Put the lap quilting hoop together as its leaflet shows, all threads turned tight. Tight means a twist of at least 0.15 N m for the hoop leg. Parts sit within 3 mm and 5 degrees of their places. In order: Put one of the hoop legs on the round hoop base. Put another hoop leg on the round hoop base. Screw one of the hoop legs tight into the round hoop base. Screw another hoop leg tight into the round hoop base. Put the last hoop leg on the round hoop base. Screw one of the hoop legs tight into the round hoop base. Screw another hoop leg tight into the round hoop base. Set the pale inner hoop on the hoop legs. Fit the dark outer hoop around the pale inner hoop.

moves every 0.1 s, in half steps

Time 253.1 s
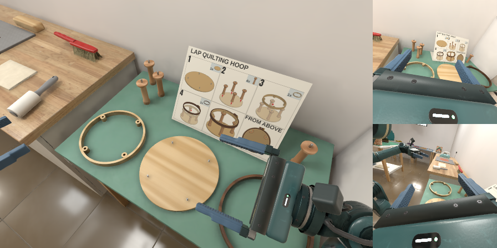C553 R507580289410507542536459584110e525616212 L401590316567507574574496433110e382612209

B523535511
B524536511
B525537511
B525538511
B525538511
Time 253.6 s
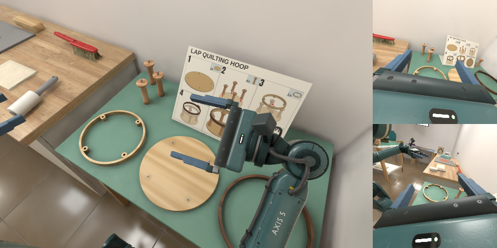C553 R495580314408507538532459585110e516616237 L388590337564507577577496436110e374612228

B525537510
B524535510
B522534510
B521532510
B520530509
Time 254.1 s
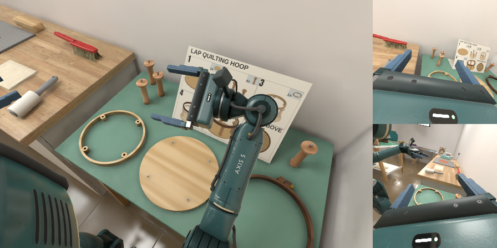C553 R483580337406507535529459586110e506616262 L375590356561507579579495439110e365612247

B518526508
B515523506
B513519505
B510516505
B507511504
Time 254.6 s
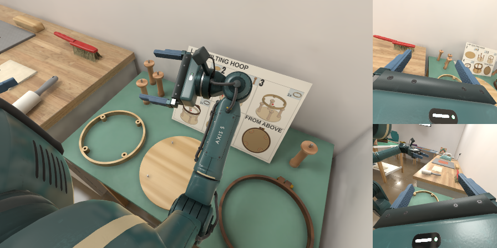C553 R474580352406507532527459587110e500616277 L366590368559507581581495441110e359612259

B505507502
hold
hold
hold
hold
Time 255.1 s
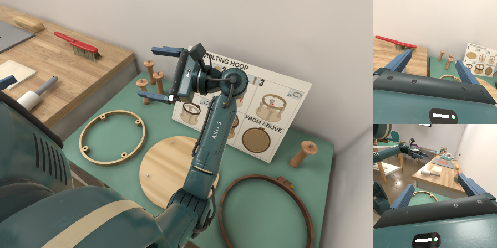C553 R473580354406507532526459587110e499616279 L365590370559507581581496442110e358612261

hold
hold
R510510500493518493460 L510506519500506520460
R520522498485536485500 L518514541500514545500
R530534498478554480500e501524443 L526522560505520568500
R540542497469566475500e496524438 L532528573510522584500
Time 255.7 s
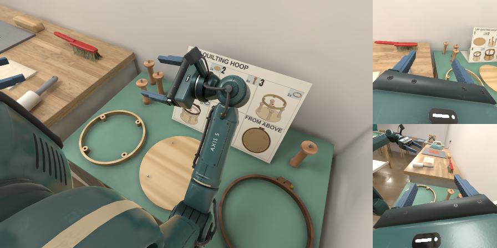C553 R477584354418521553544464582087e500619271 L369593378561525575573520434086e344610270

R548544493463572476500e496520446 L532526575515520591500
R549544489462572481500e497514460 L530522574523520591500
R550546487459570485500e496508478 L527520570531520590500
R550546485455568488500e501500496 L528516564537520589500
R549546481454568492500e535488502 L533510555544522583500
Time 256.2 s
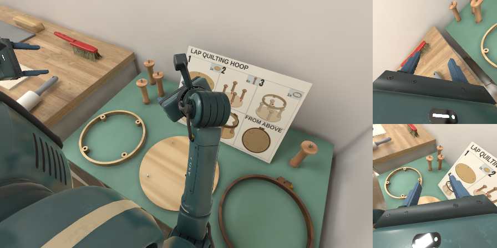C553 R490596351470558576584478550070e499622262 L377600397541553574515576437070e324602297

R547544477453566499500e571474507 L537506546549526576500
R544542475454566505500e583464517 L549504534554530573500
R544542473455564508500e576456524 L559502523558536573500
R540542472456562514500e568454526 L564500515560540568500
R536538473459558518500e557456524 L567500508558540562500
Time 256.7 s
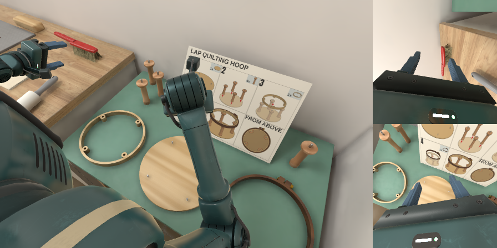C553 R502608344507586550600493498070e518613266 L391601406534536587444582488070e321599308

R526530477466546516500e544464516 L570500503560542560500
R517522485478532512500e536470508 L571502499562546560500
R509512492489516508500e523482502 L570504491559548556500
Re508492500 L569506487559548552500
L566508486561550552500
